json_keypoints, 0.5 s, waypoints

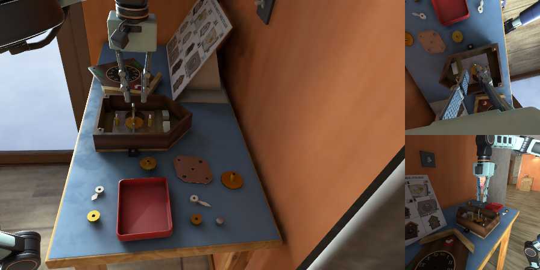R 502 203 149, 0 -1 -100, -98 18 0, 25. Camera 426 -377 540, 32 68 -66, 94 -32 13
{"arm": {"points": [501.9, 204.4, 269.2, 524.0, 199.1, 149.2, 479.2, 207.2, 149.2]}}

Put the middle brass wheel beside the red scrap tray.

{"arm": {"points": [499.7, 240.8, 215.1, 522.1, 236.6, 95.1, 477.3, 244.7, 95.1]}}
